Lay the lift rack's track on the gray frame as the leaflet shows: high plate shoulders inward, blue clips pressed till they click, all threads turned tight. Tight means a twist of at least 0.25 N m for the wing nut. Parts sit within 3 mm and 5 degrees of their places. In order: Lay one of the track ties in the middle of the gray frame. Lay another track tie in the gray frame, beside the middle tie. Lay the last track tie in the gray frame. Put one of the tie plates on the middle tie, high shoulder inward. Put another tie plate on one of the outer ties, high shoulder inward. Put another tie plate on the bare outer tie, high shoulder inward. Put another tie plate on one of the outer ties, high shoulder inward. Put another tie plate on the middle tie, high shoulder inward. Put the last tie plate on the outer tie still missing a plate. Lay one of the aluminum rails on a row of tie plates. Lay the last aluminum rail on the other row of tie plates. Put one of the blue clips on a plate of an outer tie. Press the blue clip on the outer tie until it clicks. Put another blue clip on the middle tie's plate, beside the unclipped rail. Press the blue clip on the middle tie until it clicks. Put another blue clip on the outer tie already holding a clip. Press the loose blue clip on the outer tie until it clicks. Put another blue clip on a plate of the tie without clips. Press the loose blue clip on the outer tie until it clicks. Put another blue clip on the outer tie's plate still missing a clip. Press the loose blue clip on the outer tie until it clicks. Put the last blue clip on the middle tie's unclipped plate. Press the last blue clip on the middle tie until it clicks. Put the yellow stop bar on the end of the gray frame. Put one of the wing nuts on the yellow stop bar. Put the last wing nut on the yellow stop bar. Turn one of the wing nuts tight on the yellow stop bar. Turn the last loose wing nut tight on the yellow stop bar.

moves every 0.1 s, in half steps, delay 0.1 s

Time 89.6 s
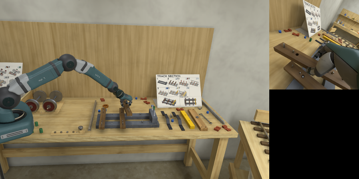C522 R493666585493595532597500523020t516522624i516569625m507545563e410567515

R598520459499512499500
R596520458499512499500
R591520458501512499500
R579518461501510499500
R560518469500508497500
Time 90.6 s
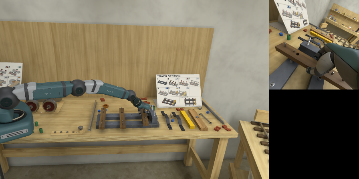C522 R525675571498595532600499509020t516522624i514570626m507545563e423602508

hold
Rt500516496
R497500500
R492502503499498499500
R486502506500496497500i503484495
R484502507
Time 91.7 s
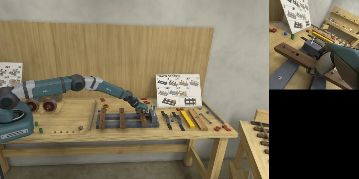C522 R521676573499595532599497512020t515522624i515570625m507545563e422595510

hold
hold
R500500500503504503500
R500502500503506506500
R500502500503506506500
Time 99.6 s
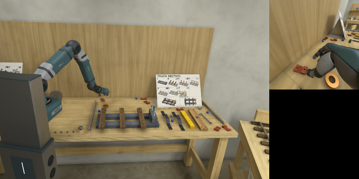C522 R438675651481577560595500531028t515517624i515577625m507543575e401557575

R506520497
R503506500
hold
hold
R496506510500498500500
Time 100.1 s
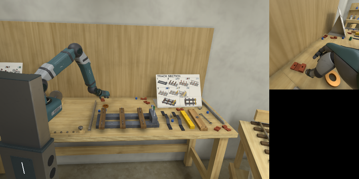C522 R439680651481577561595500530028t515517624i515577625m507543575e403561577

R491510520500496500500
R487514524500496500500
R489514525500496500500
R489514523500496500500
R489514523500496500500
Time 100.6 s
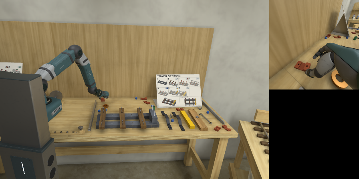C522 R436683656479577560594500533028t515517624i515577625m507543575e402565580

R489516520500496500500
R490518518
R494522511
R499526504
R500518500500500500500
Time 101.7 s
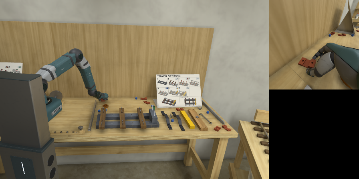C522 R434690660478577559593500536022t515520624i515573625m507543574e402572584

Ri500495500
Rt500504500i500495500
Rt500504500i500495500
Rt499500500i500499500
Rt501513497i502486496m500500498
Rt502527491i504472489m500500497
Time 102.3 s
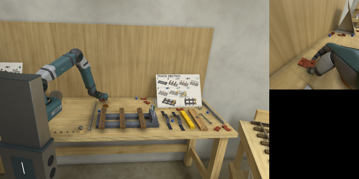C522 R434690660478577559593500535017t515523624i515568626m507543574e402572583

Rt504537485i506464483m500500497
Rm500500497
R500498500t504537485i507464483m500500497
R500486500m500500497
R504474499m500500497
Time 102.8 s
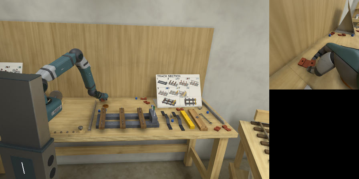C522 R434690660478577559593500536014t515526624i516566625m507543570e402572583

R521466499500504500500
R541464496500508500500m500500497
R561460493501510501500
R576456489503514500500m500500497
R585454486503514500500
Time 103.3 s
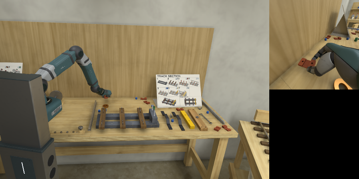C522 R444680659481577561595500530014t515526624i515566625m507543565e404566580

R586454485501514499500
R581456482501514499500m500501499
R572460482501512501500
R558468485501510501500
R544476487501508499500
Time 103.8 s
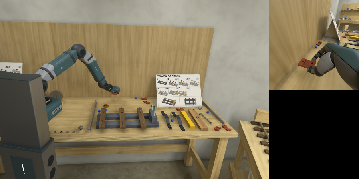C522 R465669656488576564598500518014t515526624i515566625m507544563e409562573

R524488490
hold
hold
hold
B497500500
B490500500
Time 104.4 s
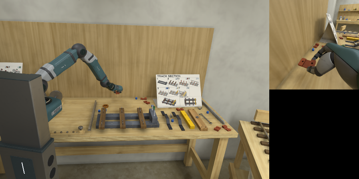C522 R469667654490576565599499516014t515526624i515566625m507544563e411561571

B479500500
B467500501
B456500502
B448500502
B441500502
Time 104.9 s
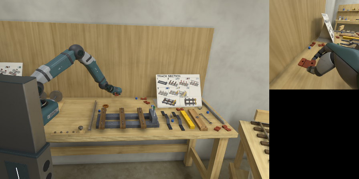C522 R467667641490576564599499516014t515526624i515566625m507544563e409561558

B436500501
B432500501
B431500501
B432500501
B435500500
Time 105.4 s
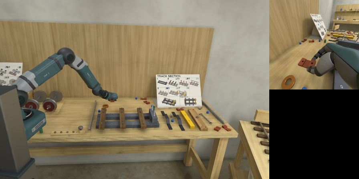C522 R461667608490576565599499516014t515526624i515566625m507544563e403561525

B440500500
B447500500
B455500501
B465500501
B476500500
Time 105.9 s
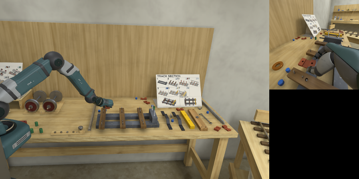C522 R456667578490576565599499516014t515526624i515566625m507544563e398561496

B488500500
Rt505537484i506465483m500501499
hold
hold
hold
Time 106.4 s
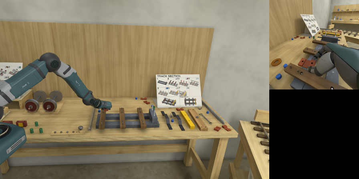C522 R454667573490576564599499517014t515526624i516566625m507545563e397561489

hold
hold
hold
R504498501
R523500514
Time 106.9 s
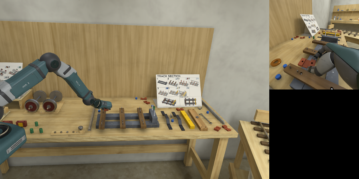C522 R455667573490576565599499516014t515526624i516566625m507545562e397561489

R548502528500502500500
R571502543501504501500
R585502548501506501500
R589502547503506500500
R586502544503506500500
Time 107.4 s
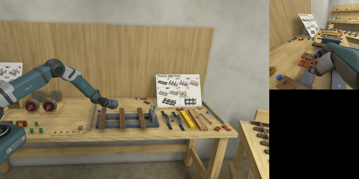C522 R468668581491576565599500514014t515526624i516566625m507545562e401571492

R568506531
R545508520500504500500t506537484
R524506507
hold
R501500499501500499500
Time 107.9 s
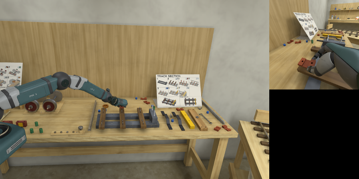C522 R483670589493575565599501510014t516526624i516566625m507545562e406587493

hold
hold
R500506500
R499512499499500501500
R499516499
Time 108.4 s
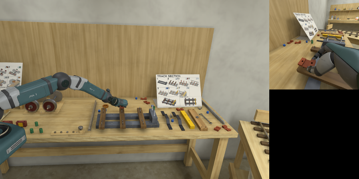C522 R483670589493575566599500510014t516526624i516566625m507545562e406588493

R500514500
R500514500
R500514500
R500514500
R500514500
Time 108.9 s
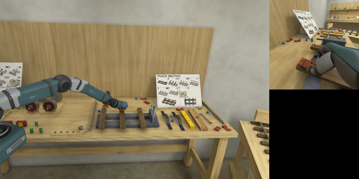C522 R483674589493576565599501510014t516526624i516566625m507545562e407591494

R500514500
R500512500
R500506500
hold
hold
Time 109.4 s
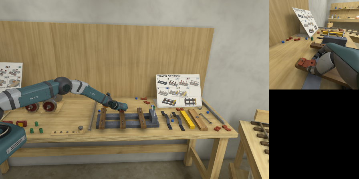C522 R483678589493576565599501510014t516526624i516566625m507545562e407594494

R499500499t504529490i503472489
Rt502510498i501490498
Rt499499500i497501500
R499498504500500500500t498498499i492504500
Rt499496499i498505499
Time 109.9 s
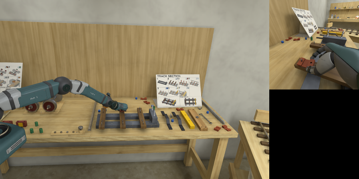C522 R483678588493575565600501510017t517524625i520567626m507545562e407594494

R500498500t499491500i498510500m500499505
R500488497t499494501i497508500m500498507
R497476492m500499508
R492474469494498497500m499500506
R487478445490496496500m499500505
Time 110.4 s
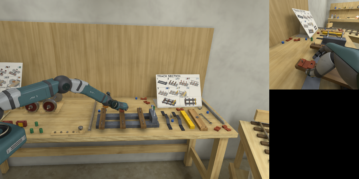C522 R483675588493576565600501510029t515516625i516577626m507543569e407591494

R483480424486496497500
R478480412484494496500
R473480408482494496500
R472480407482492496500i500499500
R472482412482494496500
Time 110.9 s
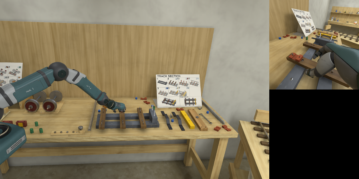C522 R478670568494583556599498514029t515516625i515577626m506543574e406570487

R473484422483494497500
R476488439487494499500
R483490455490496499500
R492494475
hold
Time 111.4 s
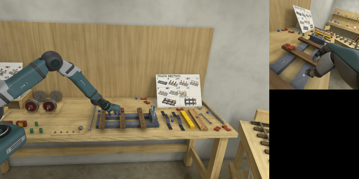C522 R472666549495589545598496519029t515516625i515577626m506543574e403556479

hold
hold
hold
hold
B500500494
B500500482
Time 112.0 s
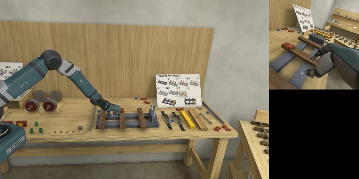C522 R472666548494590544598497519029t515516625i515577626m506543574e403555478

R501500499 B500500467
B500500454
R501500499 B500500443
B500500435
R501500499 B500500428
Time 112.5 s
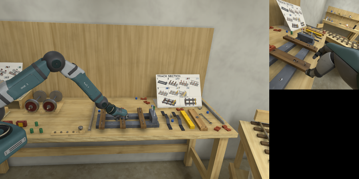C522 R488666531500590544600497507029t515516625i515577626m506543574e410555471

B500500424
B500500422
R500498500500500500500 B500500423
B500500426
B500500431
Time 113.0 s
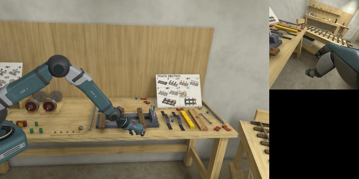C522 R513666488512590543598497479029t515516625i515577626m506543574e422555451

B500500440
B500500450
R499500501 B500500462
B500500474
B500500488
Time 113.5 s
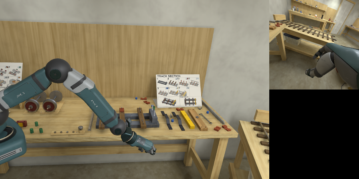C522 R524666452520590539591497459029t515516625i515577626m506543574e428555435

R499500501 B504500497
B512500501
B521500501
B531500500
B540500500
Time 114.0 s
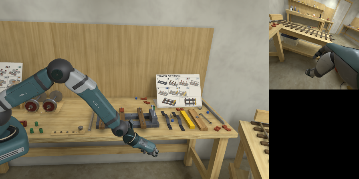C522 R528666452521590539590497458029t515516625i515577626m506543574e431555436

B548500500
R503502503 B555500500
B561500499
B566500499
B569500499
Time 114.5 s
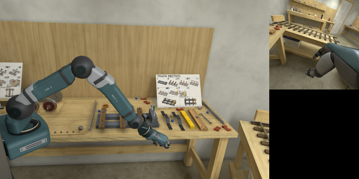C522 R546666470521590539590497458029t515516625i515577626m506543574e450555454

B571500499
B572500499
B571500500
B568500500
B564500500
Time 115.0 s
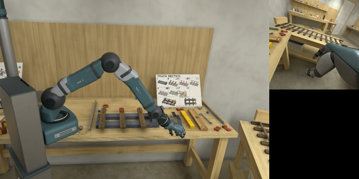C522 R573666496521590539590497457029t515516625i515577626m506543574e477555480

B560500499
B553500500
B546500500
B538500500
B529500499
